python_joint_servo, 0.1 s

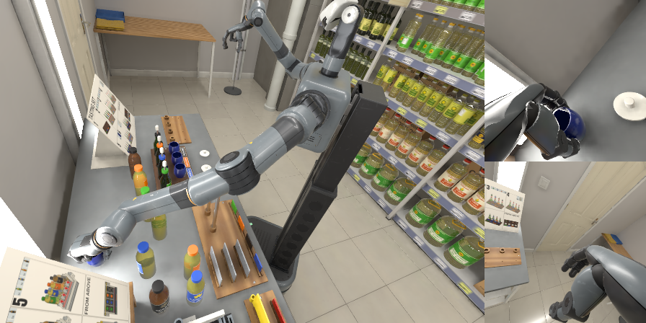R joints 31 65 4 114 60 -100 32, 559 -382 454, -1 0 -100, 100 -8 -1, 60, tips 17 9 124, 27 85 125, 6 85 125, -13 40 67. L joints 33 75 -68 57 93 -17 13, 540 669 41, 0 -2 -100, -93 -37 0, 49, tips 17 -13 123, 27 -79 125, 6 -78 124, -13 -41 58. Torso joints 768. Base. Camera 95 898 815, 16 -75 -64, -92 -34 17
right.servo_j([0.542, 1.138, 0.074, 1.993, 1.055, -1.743, 0.554])
right.gripper.move(0.060)
right.move_thumb(0.017, 0.009, 0.124)
right.move_index(0.027, 0.085, 0.125)
right.move_middle(0.006, 0.085, 0.125)
right.move_ring(-0.013, 0.040, 0.067)
left.servo_j([0.571, 1.302, -1.185, 0.993, 1.621, -0.303, 0.232])
left.gripper.move(0.049)
left.move_thumb(0.017, -0.013, 0.123)
left.move_index(0.027, -0.079, 0.125)
left.move_middle(0.006, -0.078, 0.124)
left.move_ring(-0.013, -0.041, 0.058)
torso.move(0.768)
base.move(0.000, 0.000, 0.000)

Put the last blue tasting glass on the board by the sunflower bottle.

right.servo_j([0.540, 1.138, 0.076, 1.995, 1.056, -1.743, 0.554])
right.move_thumb(0.017, 0.008, 0.124)
right.move_index(0.027, 0.084, 0.125)
left.servo_j([0.574, 1.360, -1.194, 1.065, 1.583, -0.309, 0.296])
left.gripper.move(0.034)
left.move_thumb(0.018, -0.028, 0.122)
left.move_index(0.026, -0.072, 0.124)
left.move_middle(0.006, -0.070, 0.122)
left.move_ring(-0.013, -0.041, 0.057)
